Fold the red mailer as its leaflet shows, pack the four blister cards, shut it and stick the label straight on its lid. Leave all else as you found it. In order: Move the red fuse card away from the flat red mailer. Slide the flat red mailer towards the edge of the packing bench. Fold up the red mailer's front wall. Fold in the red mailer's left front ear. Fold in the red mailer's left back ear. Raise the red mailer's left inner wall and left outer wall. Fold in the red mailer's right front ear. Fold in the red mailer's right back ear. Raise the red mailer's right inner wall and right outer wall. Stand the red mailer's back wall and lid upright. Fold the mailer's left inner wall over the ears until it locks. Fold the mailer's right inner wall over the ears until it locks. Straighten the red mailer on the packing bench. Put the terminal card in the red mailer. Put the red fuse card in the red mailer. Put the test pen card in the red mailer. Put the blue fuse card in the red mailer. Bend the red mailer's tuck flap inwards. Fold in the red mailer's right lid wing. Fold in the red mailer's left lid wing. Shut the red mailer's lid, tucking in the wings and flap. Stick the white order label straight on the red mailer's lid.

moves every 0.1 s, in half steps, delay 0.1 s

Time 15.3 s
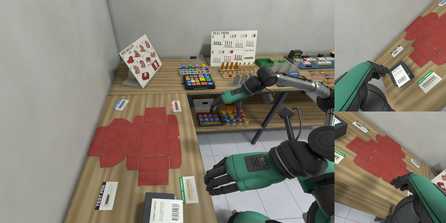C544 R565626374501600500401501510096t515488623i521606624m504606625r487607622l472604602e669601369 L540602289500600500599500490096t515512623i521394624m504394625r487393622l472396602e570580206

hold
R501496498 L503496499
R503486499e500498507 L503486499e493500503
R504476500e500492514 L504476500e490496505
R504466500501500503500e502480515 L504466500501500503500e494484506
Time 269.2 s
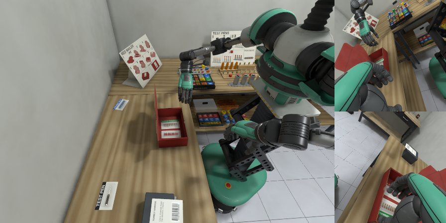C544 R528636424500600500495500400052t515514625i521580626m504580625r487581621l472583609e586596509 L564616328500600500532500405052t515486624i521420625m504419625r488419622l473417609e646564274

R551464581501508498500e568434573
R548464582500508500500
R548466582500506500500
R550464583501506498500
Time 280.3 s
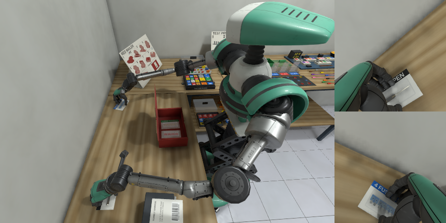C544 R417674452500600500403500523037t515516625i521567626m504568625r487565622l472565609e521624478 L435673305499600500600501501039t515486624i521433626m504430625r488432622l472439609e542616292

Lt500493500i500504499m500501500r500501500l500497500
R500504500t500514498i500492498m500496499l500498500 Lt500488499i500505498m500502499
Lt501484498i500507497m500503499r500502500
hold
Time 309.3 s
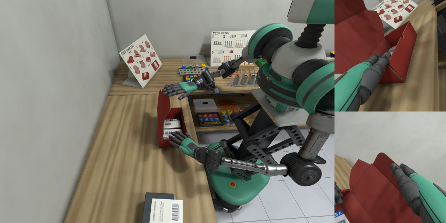C544 R509637402439575473440434454032t555604574i527648591m504655600r482647595l460627580e602638492 L520674358480594526558533426030t555396575i527357597m505347602r481356598l461379588e623643317

R479568499501500506500i500493508m501498503r501497503l500496505
R482550498500500507500i500492509l500497504 Lt503502500r502509510
R488532500m500499500l500497503 Lt503502500
R497510501i499495506m500500499r500501500l500498502 Lt502501500r502509509
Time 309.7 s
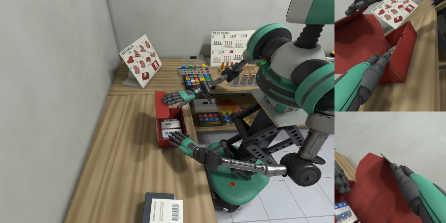C544 R507647402435570472445430454028t555604574i527643598m505653603r483644598l460622587e608642489 L520674358479594526558534426030t556397575i527357597m505347602r482355597l461379588e623644317

R511486509501500494500i499495505l500498501 Lr502509510
R523470519502500489500i499496504l500500499 Lt499500501
R528460522501500487500r499500499l500502498 Lt501501501
R530460528501500487500i498499501r499501498l500503498 Lr501509509
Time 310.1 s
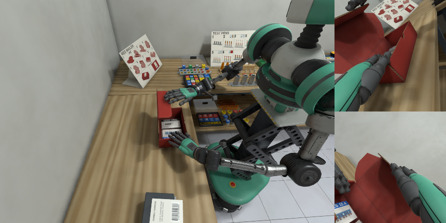C544 R511641405439574472441434454027t555604574i527640601m505653602r483645598l460621587e607638495 L519674358479594526558534426030t556397575i527357597m505347602r483354596l461379587e623644317

R532468555502502489500e511454566 Lt501501500r501510510
R530478577501500494500i499500500r500501498 Lr501509509
R516492573i500503497 Lt502501500r501510510
R500504561i501504496r500503497 Lt505502500r500510510
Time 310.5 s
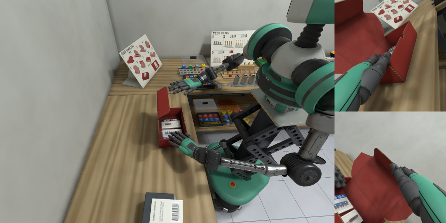C544 R517636419443577473438437453027t555604574i526640600m505653602r482642601l460623586e611627510 L520674358479594526558534426030t556397574i527357597m505347602r483355597l461379587e624643317

R491508556r500504495 Lt504502500
R488508556498500496500
R491504556491500485500
R495502553484502476500 Lt495499502
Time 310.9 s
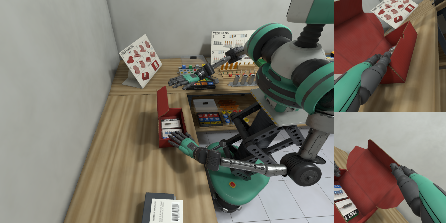C544 R516637432446579470435439455029t555604574i527643597m505653602r483644599l460623586e615617519 L519674358479594526558534426031t557397574i527357597m505347602r483356598l461378587e623643317

R494500541480502471500 Lr501509509
R493498526478502467500 Lt494498502
R493498519478502467500 Lt500500501r501508509l500500499
R495498516480500468500 Lt499500501
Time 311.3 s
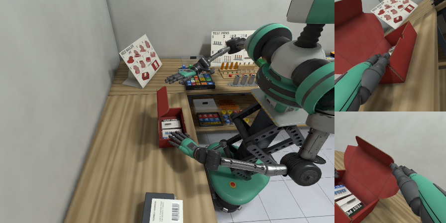C544 R516637438465584458421449466029t555604574i527643597m505653602r483644599l460623586e613603525 L520674358479594526558534426029t553396575i527357597m505347602r482355597l461379587e624643317

R495498516480500468500
R494498517477502469500 Lt498500500r501509509l500500499
R492500516477502469500 Lr502510510
R493500515478502467500 Lr502509509l499498497
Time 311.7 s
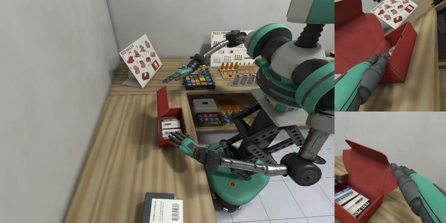C544 R515637442483582445410464474029t555604574i527643597m505653602r483644599l460623586e610594527 L520674358479594526558534426029t552396575i527357597m505347602r482355597l461382591e624643317

R494500513478502467500 Lt501500500r502509509
R496500514478502467500
R496500514478502467500
R496502514477502469500 Lt499500500
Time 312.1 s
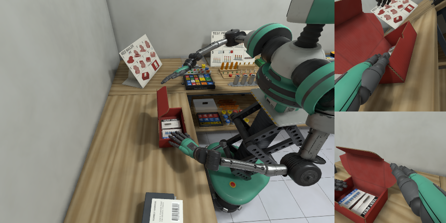C544 R515636444502573432404483479029t555604574i527643597m505653602r483644599l460623586e608595527 L520674358479594526558534426029t553396574i527357597m505347602r482355597l461381590e624643317

R493502515477502469500
R493502515478502467500
R494502513480502468500
R494502513479502470500 Lt501500500
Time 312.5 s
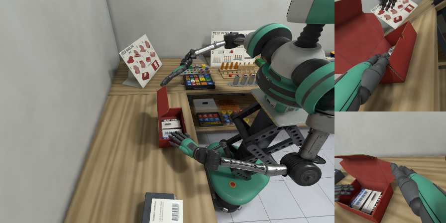C544 R515636447516559421402503482029t555604574i527643597m505653602r483644599l460623586e607599525 L520674358479594526558534426029t552396574i527357597m505347602r482355597l461381590e624643317

R494502513477502469500
R494502513478502467500
R493504512480502468500 Lt499500500r502508509
R490506508479502470500 Ll500497497
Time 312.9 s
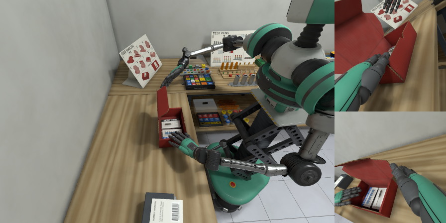C544 R514636450527539412404523481029t555604574i527643597m505653602r483644599l460623586e605603523 L520674358479594526558533426029t553396574i527357597m505347602r482355597l461381590e624643317

R481506504477502469500 Ll500496495
R472506499480500471500
R461508487489500484500 Lt501500500
R452508475 Ll500501500
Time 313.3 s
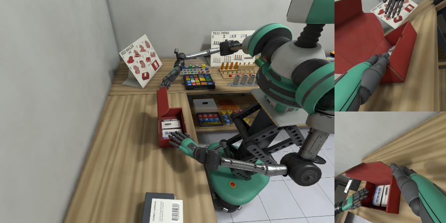C544 R509636449532521408410538478029t555604574i527643597m505653602r483644599l460623586e598610517 L520674358479594526558533426029t553396574i527357597m505347602r482354596l461379588e624643317

R448508470499500497500
R449508468 Lt499500501r502510510l499498497
R452506456 Lr502510511l499496495
R459504444
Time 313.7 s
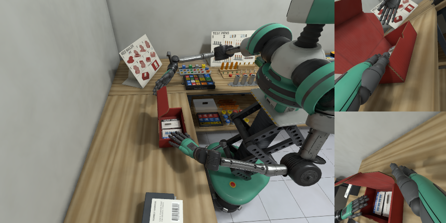C544 R498638441533520408411539477029t555604574i527643597m505653602r483644599l460623586e587614508 L519674358479594526558534426029t553396574i527357597m505347602r483355597l461380589e624643317

R469502448 Lt498500500r501510510
R480500460
R491500480
R496500495 Lt501500500
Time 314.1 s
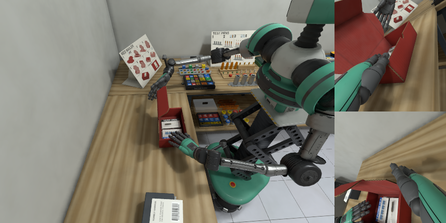C544 R494638433532520408411539477029t555604574i527643597m505653602r483644599l460623586e583615503 L519674358479594526558534426029t552396574i527357597m505347602r483355598l461380588e624643317

Lt502500500
Lt502501500
R501500498 Lt500500501
R509500494
R517498487499504502500
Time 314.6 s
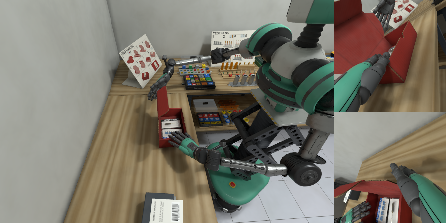C544 R495638432532521408411539478029t555604574i527643597m505653602r483644599l460623586e583615503 L519674358479594526558534426029t554396574i527357597m505347602r483355598l461380588e624643317

R526500481500510504500 Lt496499501
R534504479500514507500 Lt497500500
R538506477497520508500
R539508475496526510500e550490541 Lt498500500
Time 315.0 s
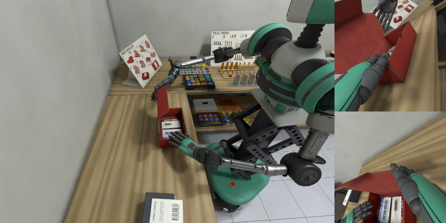C544 R501638428521521405407534488029t555605574i527643597m505653602r483644599l460623586e592616510 L520674358479594526558534425029t552395574i527357597m505347602r482356598l461379588e624643317

R537510471496530510500t500499501 Lt500500501
R532510468497530508500 Lt501500500r501508509
R521506470498524503500t500499502
R512502477497514501500 Lt499500500r502508509
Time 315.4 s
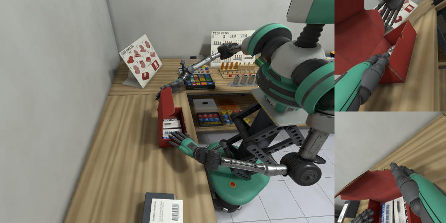C544 R507640423498520402405529508029t557604573i527643597m505653602r483644599l460623586e598610517 L520674358479594526558534426029t552395574i527357597m505347602r482355597l461379588e624643317

R507504481498510499500t498499503e497496501
R508504476498510499500t498499503e506518494 Lr502508509
R506502475497510501500
R507502469498514499500t497500503
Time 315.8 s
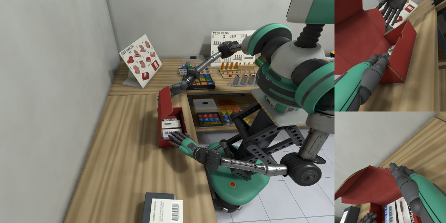C544 R508640419489518402405528516030t557603574i527643597m505653602r483644599l460623586e600613516 L520674358479594526558534426029t552395574i527357597m505347602r482354596l461379588e624644317

R509504463498524499500 Lr502508509
R502506463498534499500e565624406
R493504465497538498500t497500501e559610386 Lr502509509
R489502460498538496500t499500501e549592372
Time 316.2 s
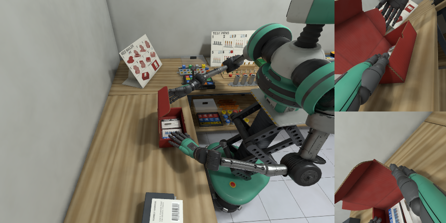C544 R509639411469515406411528535030t555604575i527643597m505653602r483644599l460623586e613637498 L520674358479594526558534426029t552395574i527357597m505347602r482354596l461379588e624643317

R489504458496538495500e541576366 Lr502509509
R490504463498530496500e530550387 Lr502510510
R494504480499516497500t500499500
Rt501500500
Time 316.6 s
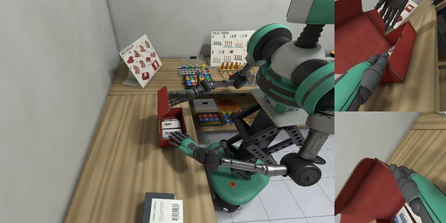C544 R507639404450514414420530551030t555604575i527643597m505653602r483645598l460623586e620648477 L520674358479594526558534426029t552395574i527357597m505347602r483356597l461379588e624643317

Lr501510510
Rt500500499
hold
hold
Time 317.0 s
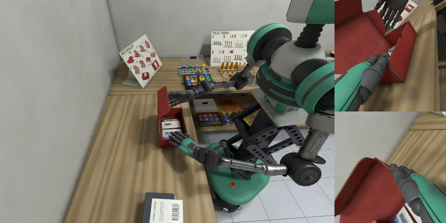C544 R507639404450514414420531552029t555604574i527643597m505653602r483645598l460623586e620648477 L520674358479594526558533425029t552395574i527357597m505347602r483356598l461379588e624643317

R498502496t502499500
Rt503499501
Rt503499501r499502497 Ll500501500
R498502499 Lr501510510
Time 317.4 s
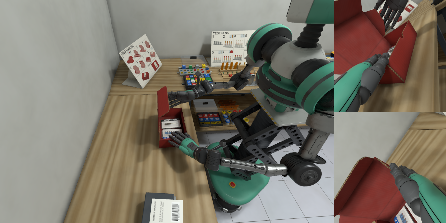C544 R507640404450515415420531552030t558603574i527643597m505653602r483645598l460623586e620648476 L520674358479594526558534425029t552395574i527357597m505347602r483356598l461379588e624643317

Rt497501501
R499502502501498498500r500502497 Ll499496495
R498500518501486498500 Lr500509510
R497500536503474499500r500502498
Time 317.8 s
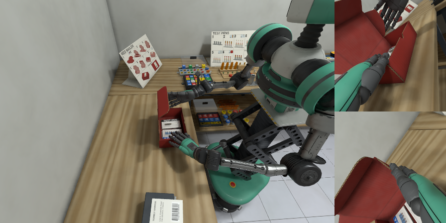C544 R507640406454515413418531548030t556604574i527643597m505653602r482644599l460623586e618647481 L520674358479594526558534425029t552395574i527357597m505347602r483356598l461380589e624643317

R493500550504468498500t499500501 Lr500509509
R492500551502468497500r500502497 Lr501509509
R483496553502472497500r500502497
R478494555502478497500t501500500r500502497 L505514496r501508509
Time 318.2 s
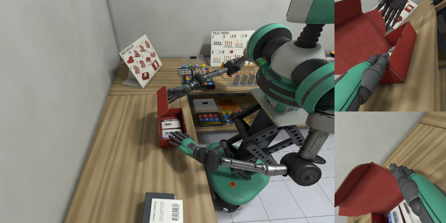C544 R506640416475518405410532530030t555604575i527643597m505653602r482644599l460623586e608630506 L520674358479594526558534425029t552395574i527357597m505347602r482356598l461379588e624643317

R498496548502488497500r500502497 L508502491
R531498538501496498500t499501499 L512488484497498493500
R550498526 L515478479t501499500r500508508
R553500524502498501500t501500500r500502498 L519472474t502500500r500508507
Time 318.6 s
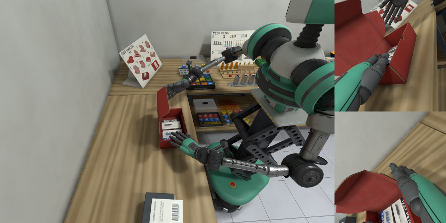C544 R511639426480519404409533525029t556604574i527643597m505653602r483644600l460623586e610618517 L522671355481595525559532426029t552395575i527357597m505347602r483360604l461379588e625643315

R551506524507492507500r500503496 L534478453t503501500r500505504
R547512527513486513500t499500500 L553486434r500501501e553490472
R534514521517482518500 L547476435503496495500
R519516512520478522500t499500500 L529460450507494488500t501500500r500498499
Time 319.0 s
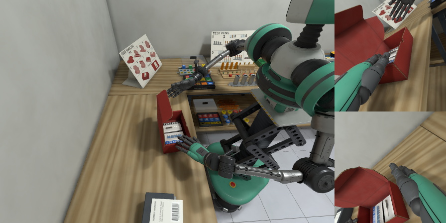C544 R521642431486526404405523520029t555604574i527643597m505653602r483644599l460623586e614606524 L531666344482595526560531427029t555396574i527357597m505347602r483364606l461379588e634640310

R507516507521480520500r499502498 L507460469512492484500r500494493
R502516508521482520500 L493472489514490481500r499492492
R504516505521480520500r500502497 L485478502516488477500
R505516508522480521500 L482478506518486476500
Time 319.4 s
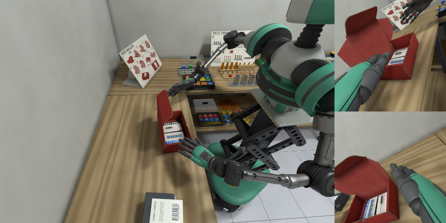C544 R522646433495539408400505507030t555604574i527643597m505653602r482646597l460623586e607594527 L531659340493594535570530435029t556396574i527357597m505347602r482355598l461379588e631639307

R507518507523480519500r501500500 L481480507518486476500r500499498
R507520507523478519500r500499501 L480480509519486477500r500498498
R506518506522478521500 L484480507519486477500
R505518503522480521500 L487480502519484477500r500499498
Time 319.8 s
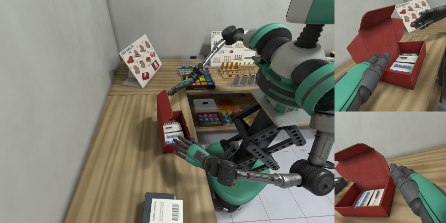C544 R523650435502554416401489491030t555604574i527643597m505653602r483645597l460623586e603589526 L528654343505588548581524447029t555396574i527357597m505347602r482355598l461379588e624638308

R507518504522480521500 L491482499518484476500r500498498
R506518506522478521500 L493480496518486476500
R506518506522478521500 L495482492519486477500r500499498
R507518504522480521500 L494482491519486477500r500498498
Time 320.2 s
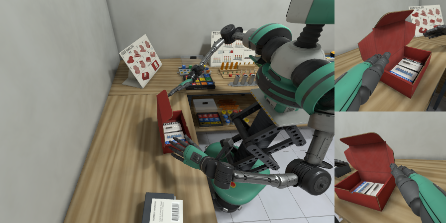C544 R525654437505568426407476473030t555604574i527643597m505653602r483645598l460623586e600588526 L526650342514578561590515459029t555396574i527357597m505347602r482355598l461379588e621638308

R507518507522480521500 L495482492519486477500
R508518510522480521500 L497480493519486477500r500499498
R511516516522480521500 L497482493518486476500r500498498l500501500
R515516521521480520500 L497482493518486476500
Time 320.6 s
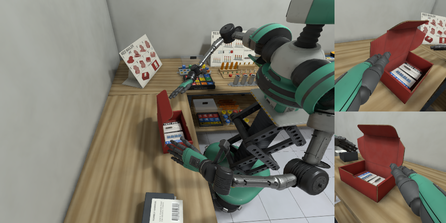C544 R526659440503580440417468454030t555604574i527643597m505653602r483645598l460623586e600586526 L526646341520565573596503471029t555396574i527357597m505347602r482356599l461379588e619637308

R518518523521480520500 L495482492516486477500r500498497
R520520524522478521500 L495482492519486477500r500498498l499496495
R519518526521478523500 L497482493519486477500
R517518525521480523500 L498484496519486477500r500499498
